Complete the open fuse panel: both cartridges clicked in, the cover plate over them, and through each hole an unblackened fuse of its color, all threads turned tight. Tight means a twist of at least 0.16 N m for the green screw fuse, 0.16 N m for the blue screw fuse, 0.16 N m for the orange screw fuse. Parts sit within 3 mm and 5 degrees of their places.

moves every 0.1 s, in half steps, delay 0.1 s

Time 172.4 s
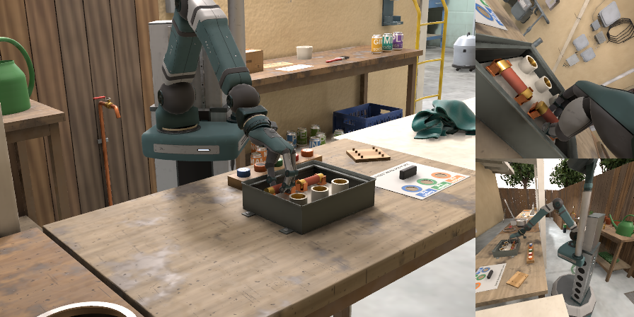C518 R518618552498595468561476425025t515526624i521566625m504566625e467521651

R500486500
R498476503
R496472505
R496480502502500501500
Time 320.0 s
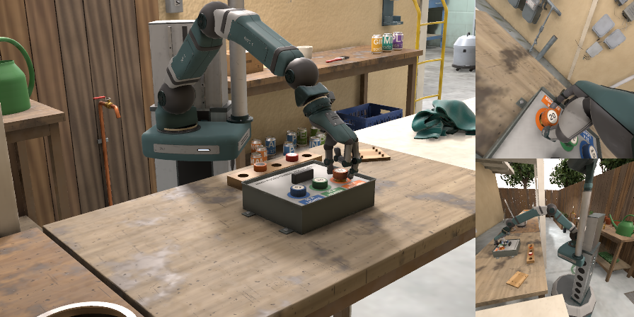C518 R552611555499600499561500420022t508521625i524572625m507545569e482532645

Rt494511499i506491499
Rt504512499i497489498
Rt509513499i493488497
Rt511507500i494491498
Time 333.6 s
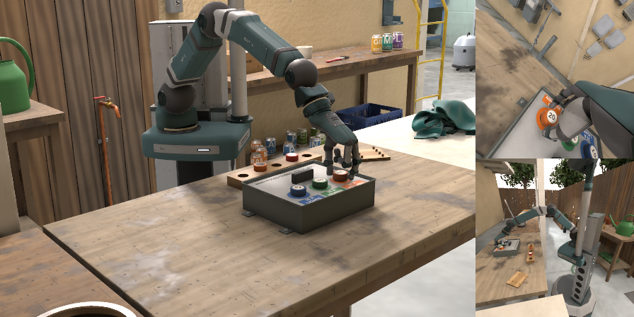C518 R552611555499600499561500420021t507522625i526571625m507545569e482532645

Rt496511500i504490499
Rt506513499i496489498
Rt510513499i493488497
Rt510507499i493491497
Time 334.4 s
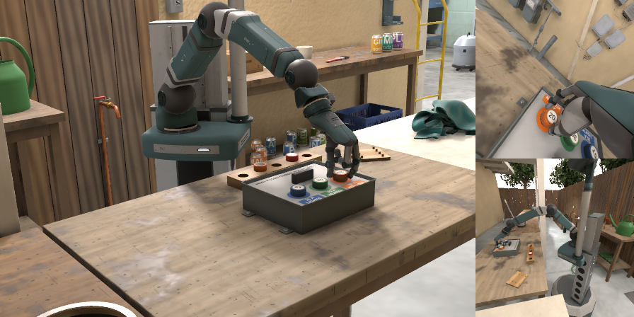C518 R552611555499600499561500420009t502530625i529564625m507545569e482532644

Rt514509498i491492497
Rt514510497i492491497
Rt513511497i493489497
Rt510513496
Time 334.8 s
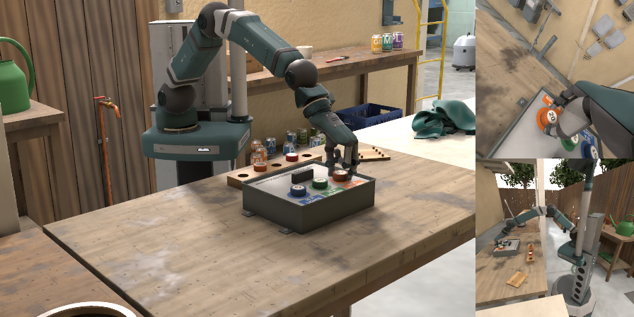C518 R552612555499600499561500420016t512525625i519568625m507545569e482532644

Rt505499500i497501500
Rt503496500i499504500
Rt501495500i499504500
Rt495497500i505503500
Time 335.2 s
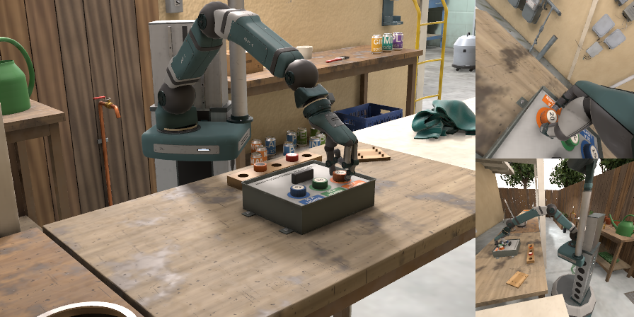C518 R552611555499600499561500420020t518523625i514571625m507545569e482532644

Rt487501500i513499500
Rt481506500i518494500
Rt483509499i516492499
Rt491510499i507491499
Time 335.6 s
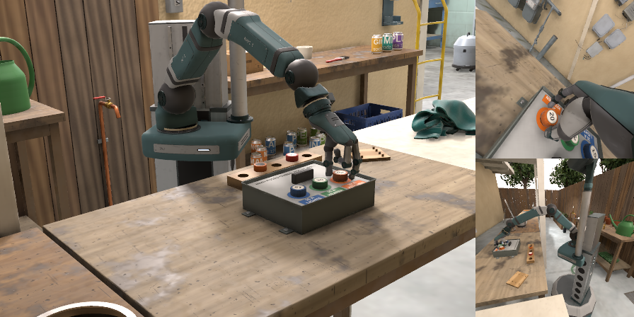C518 R552611555499600499561500420018t503524625i529570625m507545569e482532644

Rt502511499i499489498
Rt508513500i493488498
Rt511508500
Ri494492498
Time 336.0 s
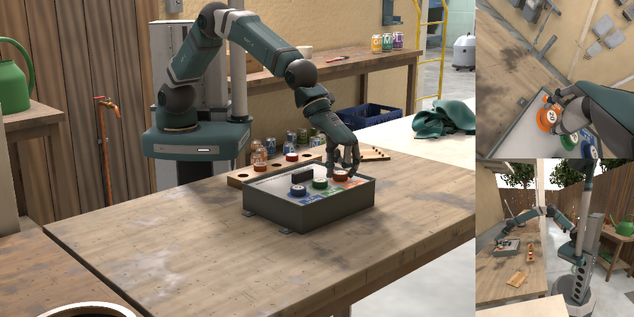C518 R552611555499600499561500420005t499533625i532561625m507545569e482532644

Rt511506499i494493497
R500502500t511506499i492493497
Rt513507498i491493497
Rt514508498i491493497
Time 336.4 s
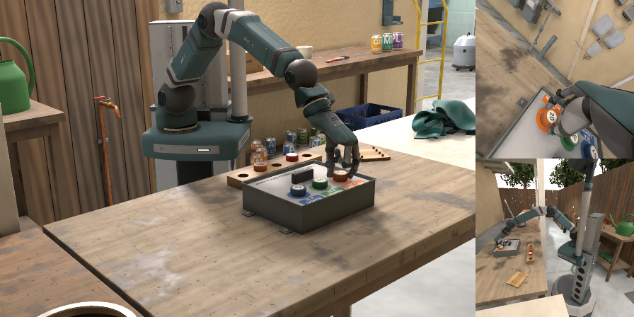C518 R552611555499600499561500420011t503529625i527565625m507545569e482532644

Rt514509497i491491497
Rt513511497i492490497
Rt512512497
Rt506500500i496500500
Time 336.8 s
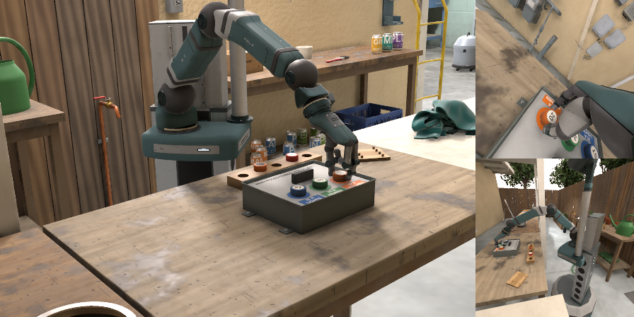C518 R552612555499600499561500420016t513525625i517568625m507545569e482532644

Rt504497500i498503500
Rt502496499i499504499
Rt498496499i502503499
Rt490499500i510501500
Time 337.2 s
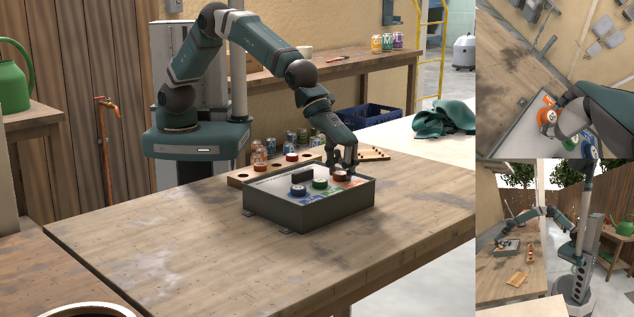C518 R552612555499600499561500420021t518522624i514572625m507545569e482532644

Rt483504500i517496500
Rt481508500i518492500
Rt488510500i511491500
Rt498511500i501490499
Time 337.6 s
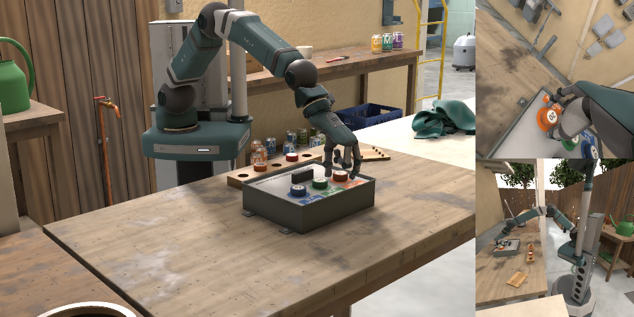C518 R552612555499600499561500420013t497527625i534566625m507545569e482532644

Rt507513499i494488498
Rt510512499i493488497
Rt510507500i494492498
Rt510504500i494493498
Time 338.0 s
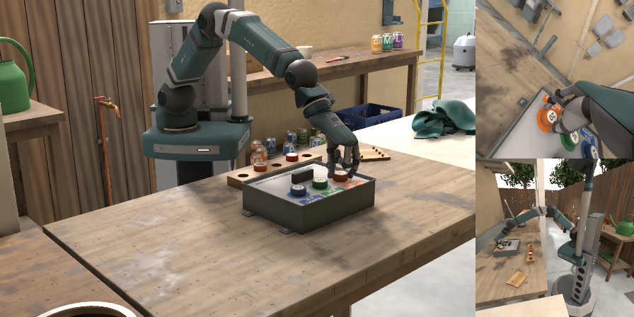C518 R552612555499600499561500420003t500534624i532561625m507545569e482532644

Rt511505499i493493497
Rt512505498i492493497
Rt512506497i491493496
Rt513507497i491492496
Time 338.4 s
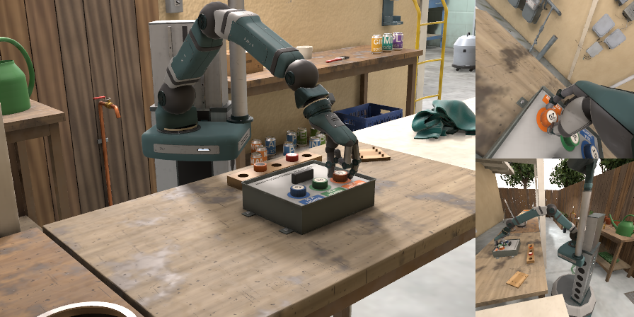C518 R552612555499600499561500420010t505529625i527564625m507545569e482532644

Rt513509497i492491497
Rt511511497i493490497
Rt509512497
Rt504498500i497502500
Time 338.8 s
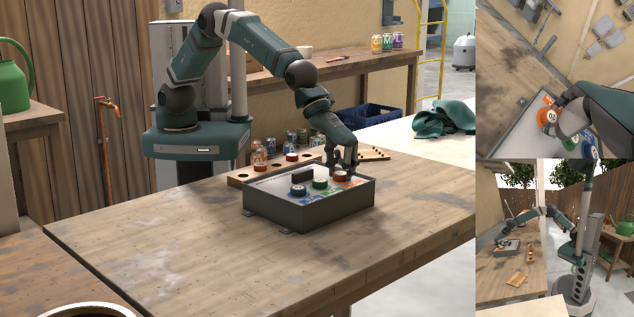C518 R552612555499600499561500420016t515526624i516568625m507545569e482532644

Rt503495500i499504500
Rt501495500i500504500
R498500499t494497500i506502500
Rt485502500i514498500
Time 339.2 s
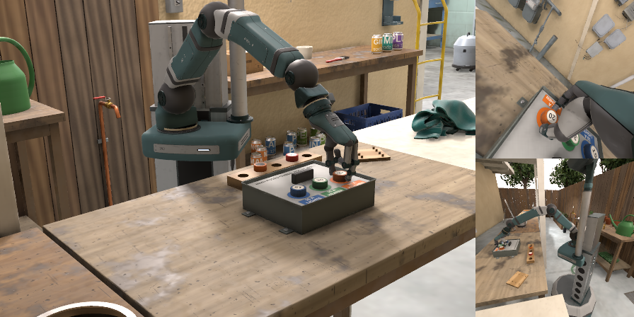C518 R552612555499600499561500420022t518521624i515572625m507545569e482532644

Rt480507500i518494500
Rt485510500i514492500
Rt494510499i506491499
Rt504512499i497489498
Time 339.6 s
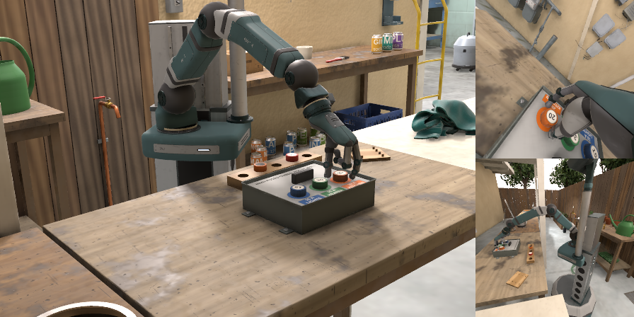C518 R552612555499600499561500420013t497527625i534566625m507545569e482532644

Rt509512499i493488497
Rt510507500
Rt510506500i494492498
Rt511506499i493492497
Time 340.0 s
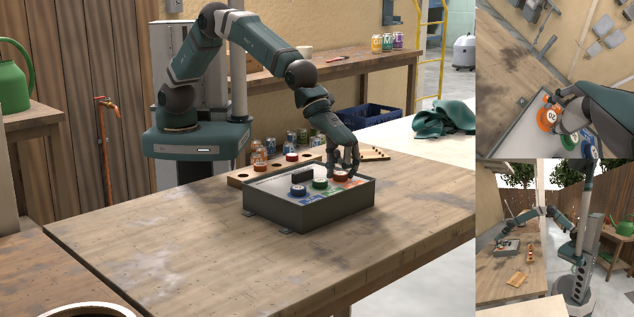C518 R552612555499600499561500420006t500532624i532562625m507545569e482532644

Rt512506499i492493497
Rt514506498i492493497
Rt515507498i491493497
Rt516508498i491492497
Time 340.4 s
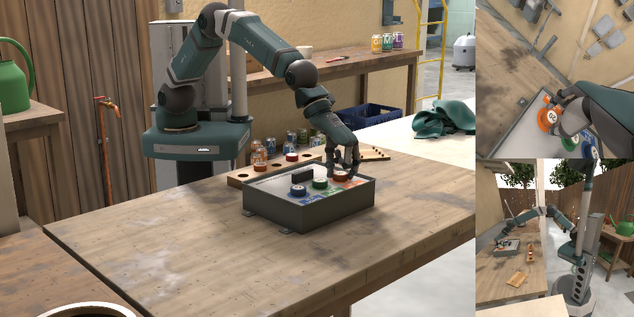C518 R552612555499600499561500421011t503528624i525565625m507545569e482532644

Rt517510498i492491497
Ri494490497
Rt512510498i497491498
Rt511504499i498496499
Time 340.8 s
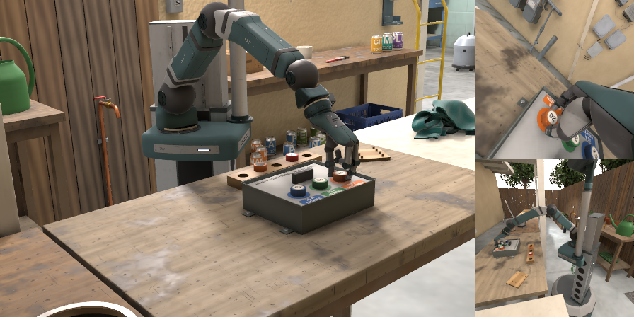C518 R552612555499600499561500421015t508526624i516568625m507545569e482532644

Rt509497500i498503500
Rt509495500i498505500
hold
Rt501497500i500503500
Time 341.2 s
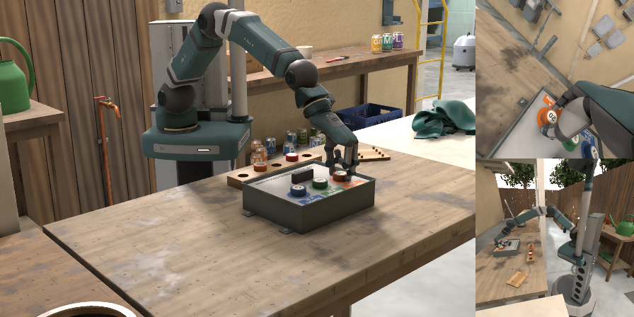C518 R552612555499600499561500421021t517522624i514572625m507545569e482532644

Rt499499500i501501500
hold
Rm500500501
Rt498500500m500499504
Rm500499505
Rt498498500i500501500
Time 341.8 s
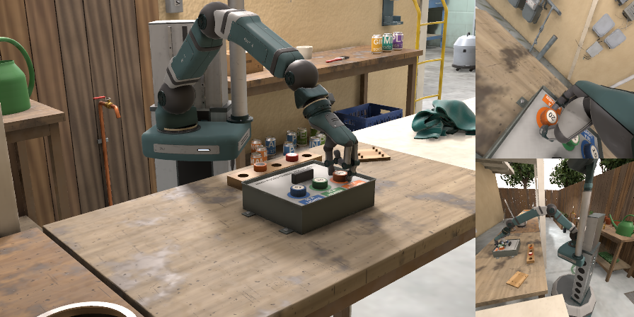C518 R552612555499600499561500420023t516520624i515573625m507544573e482532644

R502500501496494502500
R502500501493486507500t500499500i500501500
R502500504490480510500
R502502504489478512500
